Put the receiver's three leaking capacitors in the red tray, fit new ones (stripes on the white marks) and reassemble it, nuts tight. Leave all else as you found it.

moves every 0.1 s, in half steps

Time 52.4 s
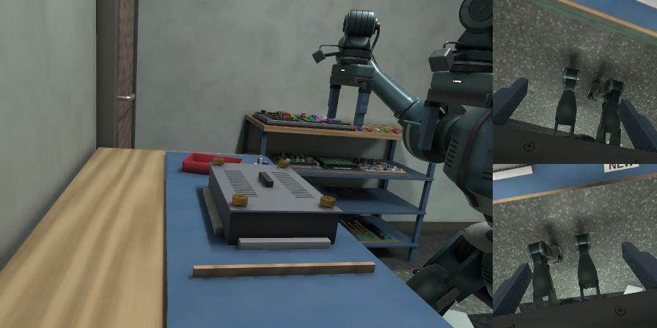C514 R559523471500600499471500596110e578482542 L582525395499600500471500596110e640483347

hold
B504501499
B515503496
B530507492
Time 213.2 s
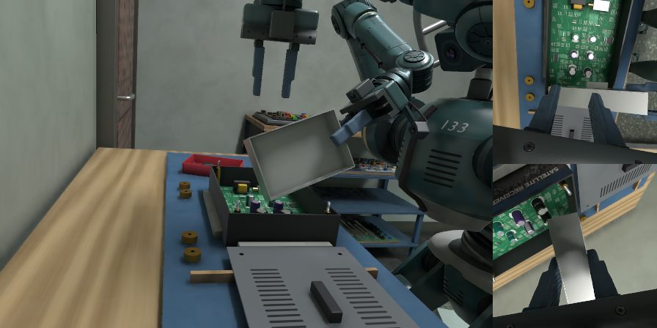C514 R534525401429558461524469408031e559462489 L508509402500600507600499506036e568478360

R500496503526482519500 L501500492507514500500
R500496503527482520500 L503498493508514501500
R500496503527482520500 L503498490508514501500
R498496504527482520500 L503498490506512501500
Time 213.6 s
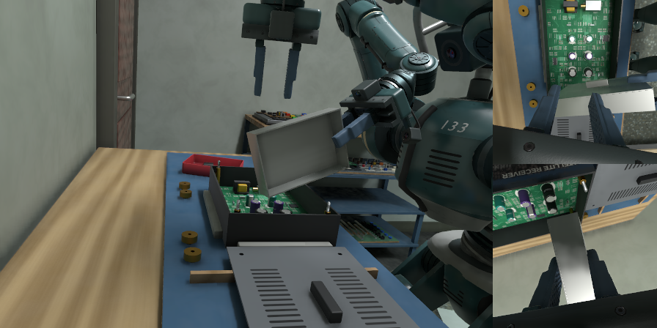C514 R534524401426555463540492409031e561461488 L509508400501599513600500496036e569480356

R496498505527480520500e516492498 L503500490506512501500
R496500505526482519500 L503500490507514500500
R496502505527482518500 L502500486507514500500
R496504505528482519500e487506499 L502500486507514500500
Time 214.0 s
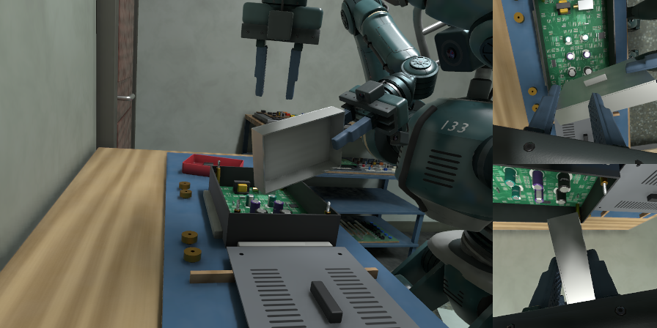C514 R533524402423552463552517416031e564459487 L509508398502598518599501486036e569481353

R497504507527482520500 L504500488507514500500
R496504508526482519500 L502500486507514500500
R495502506527482520500 L504500485507512500500
R495502506527482520500 L504502485507512500500
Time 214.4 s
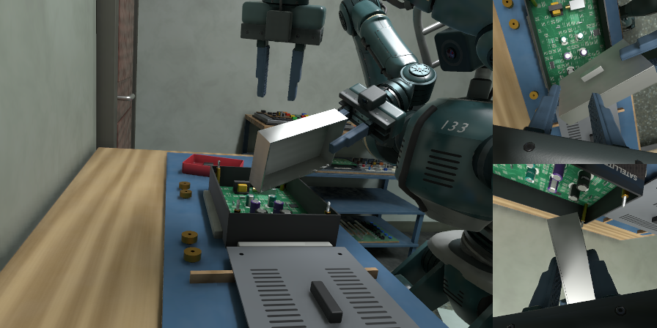C514 R532525404421548463558541430031e563460487 L510508395504597523597502476036e569483350

R495504506526482519500 L504504482507514500500
R495502506526480519500 L504504485506514501500
R493502507527480520500e489506508 L505506487506514501500
R491502509527482520500e477512509 L506510491507514500500
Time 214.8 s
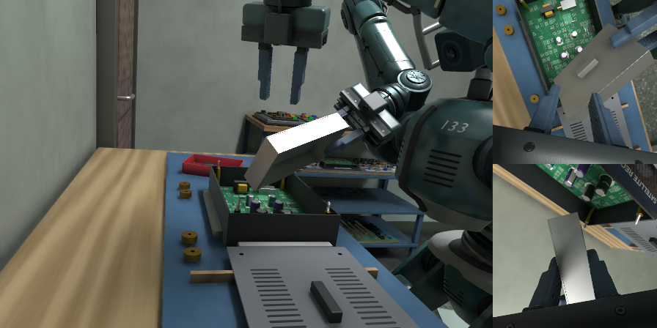C514 R531525405419544460559563449031e563460488 L511509391506596527594504466036e570486346

R492504506526482519500 L504514495507514500500
R492502506526482519500 L503514498508512501500
R493500507527482520500 L506514501508512501500
R493502507527482520500 L505514504507514500500
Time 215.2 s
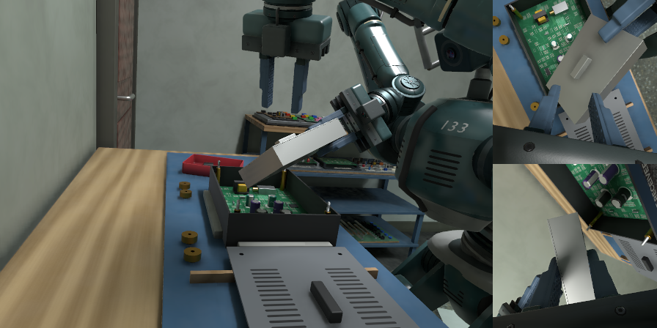C514 R529526407419540458554579472031e562460490 L512513391508594532590506457036e570489343

R490502507526482519500e494502509 L503512505507514500500
R492500506526482519500e482510513 L503512505507514500500
R492502506527482520500 L502512503507514500500
R491502504527482520500 L502510503506512501500
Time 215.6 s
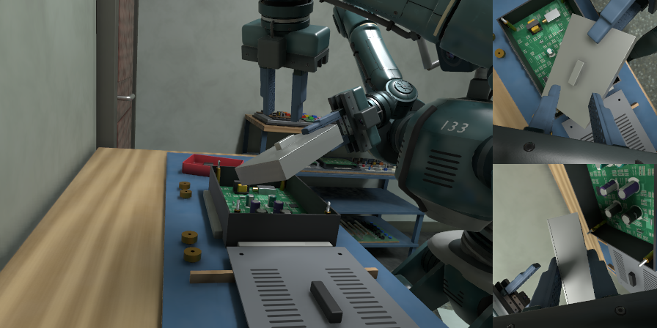C514 R527526408419537455544590495031e560461492 L512515392512593536585509448036e569491342

R491500504527482520500 L503508505506512501500
R492500506526482519500e487506516 L503508505504510499500
R489500505526482519500e482510520 L501510504
R489500505526482519500e494502516 L500510503
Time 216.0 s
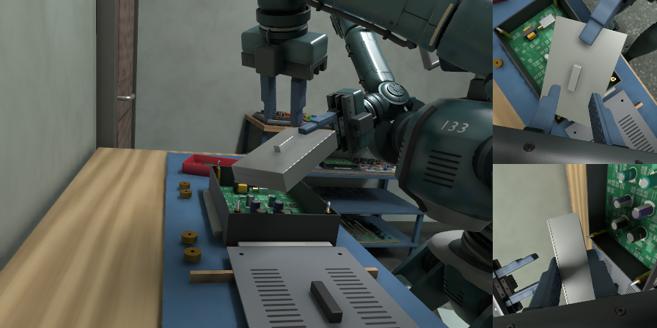C514 R525527409420535451529594520031e559462494 L513517393515592537581511443036e569493341

R492498503526482519500e507494510 L501508502
R494498502520486515500e507494507 L501506502
R496500501515490511500e496504508 L501506502
R496500501507494507500
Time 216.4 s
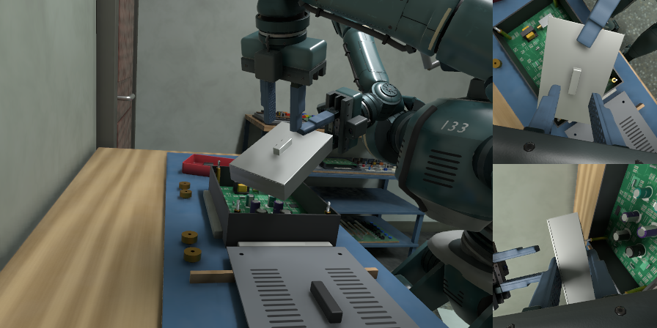C514 R524526410422534448516592537031e559462496 L513519393515592537581510443036e569494341

hold
hold
hold
L502514506
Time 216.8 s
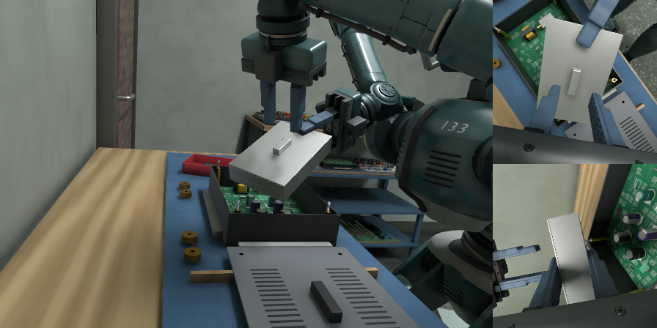C514 R523526410422534448514591538031e559462497 L513519393514592537581511443036e569494340

L504528512502498499500
L506534515
L507534517500498500500e505506489
L506530515e504504492
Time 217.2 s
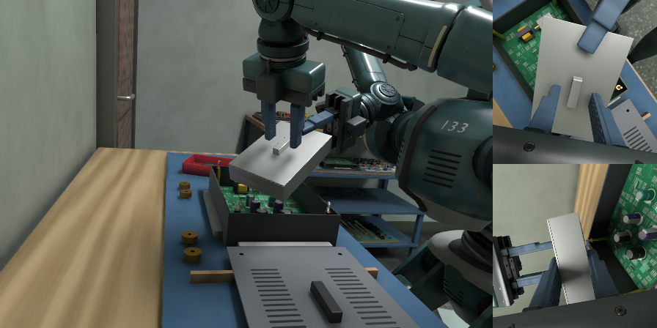C514 R523526410422534448514592538031e559462497 L514526397514591538582510444036e569496339

L503520510e502504496
L501512504
hold
hold
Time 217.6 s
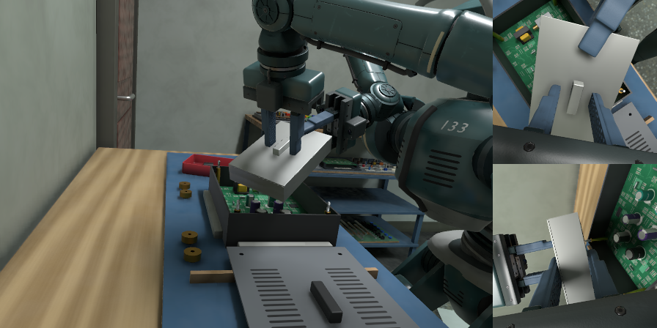C514 R523526410422534448514591538031e559462497 L515529398514591538582510444036e569496338

L500498500501500502464
hold
L500500500500500500500
hold
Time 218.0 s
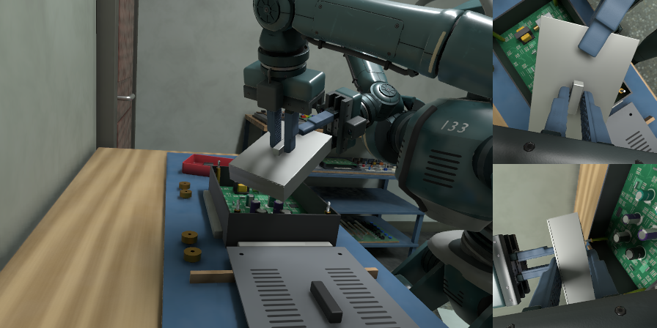C514 R523526410422534448514591538031e559462497 L515528398514591538582511444012e569497338

hold
hold
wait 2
R500500500500500500525
hold
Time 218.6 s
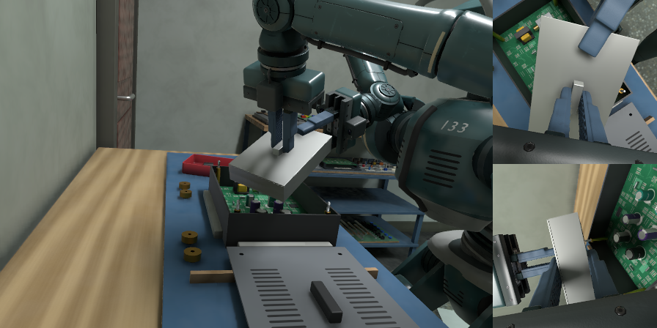C514 R523526410422534448514591538031e559462497 L514529398514591538582511444011e569497338

hold
hold
hold
hold
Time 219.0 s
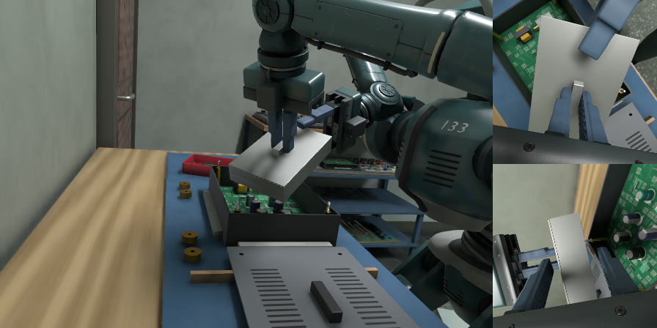C514 R523526410422534448514591538056e559462497 L514529398514591538582511444011e569497338

R509496506
R523490515e507496517
R536484523499500498500e499502533
R542482529495502493500e501502539
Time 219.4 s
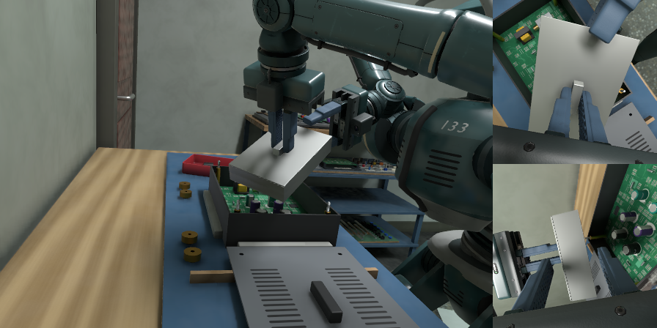C514 R528524413422534447515592538056e559462501 L515529398514591538582511444011e569497338

R536484531485510479540e504502544
R528488532468522459540e500508552
R517494534459530446540e490518559
R508498536456534441540e485524562
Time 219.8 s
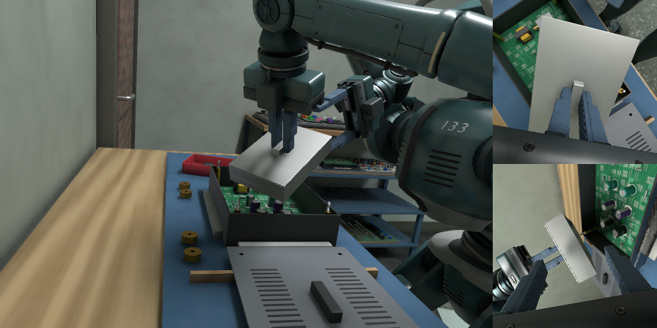C514 R534522420426544450543589515076e559463512 L515529398514591538582511444011e569497338

R501500536458536441534e486528559
R497500537461538445500e490528556
R493500539461542445500 L500500503496494498500
R492500537465546447500 L499502508490484497500
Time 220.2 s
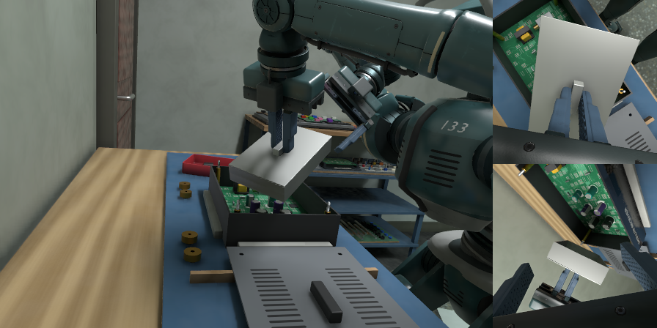C514 R534522428435560454575560472110e556470525 L514529398514592537583510445011e569496338

R491500539467548447500 L498504514485478496500
R491502539469550449500 L498506514485476496500
R488502538469554449500e503518532 L497506517485474496500
R485502535471554449500e504514527 L499506516483474497500
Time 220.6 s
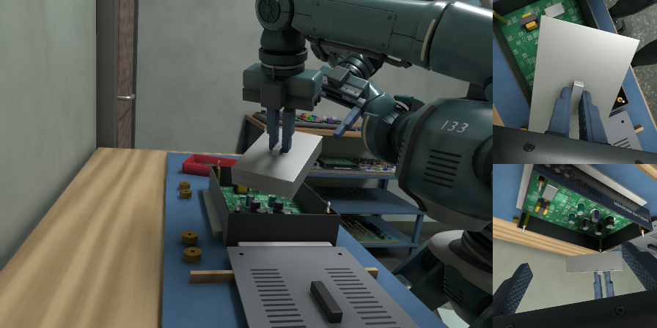C514 R532522436445573460572518433110e556475533 L514530401511595529592502460011e568493342

R480502531475556451500e501514519 L498504514484476499500
R476504529478560455500e498510511 L498504514484476499500
R474504526480562455500e496508505 L498508514486474498500
R473504524482562454500e494504499 L498506514487474499500
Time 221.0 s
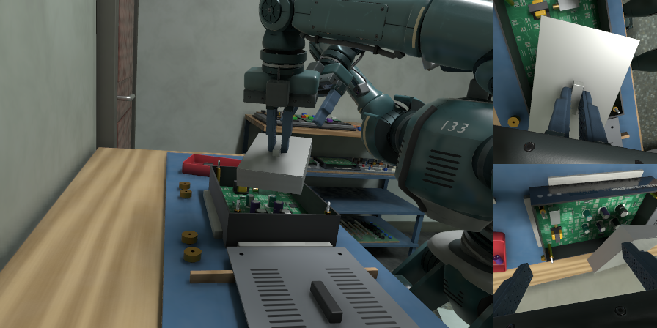C514 R527523443457584467537483409110e555477536 L513531404507598520598497479011e568489347

R471506521484564457500 L498510514486474500500
R467506516487566460500 L498510511486474500500
R468506513489568461500 L498512511487474502500
R468506510492570461500 L499514508487474502500
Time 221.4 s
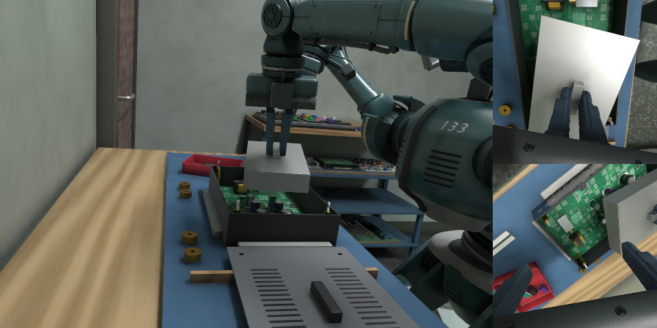C514 R521524447472592475481469407110e553478533 L513533407504599511600496499011e567485351

R467506509495570465500 L499516506485474503500
R466506507497570465500e490486465 L498516504488474504500
R467506506500572466500 L498520501490478503500
R467506506502574469500 L500522500494486502500
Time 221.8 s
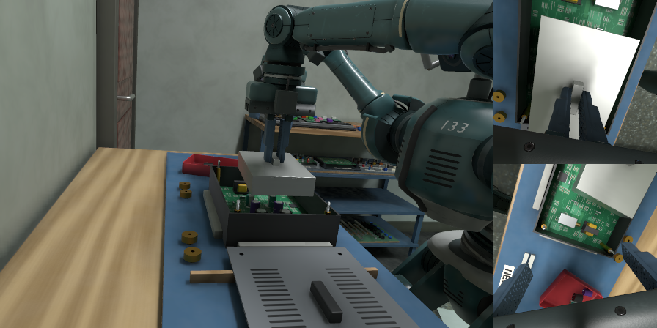C514 R513525448487598483429479433110e551475526 L512537408501600502598499518011e567483355

R467506506506574471500 L500530500496494501500
R470506506509574471500 L500540500
R478504503508556480500 L502544499500500500500
R488502501504526492500 L502540499
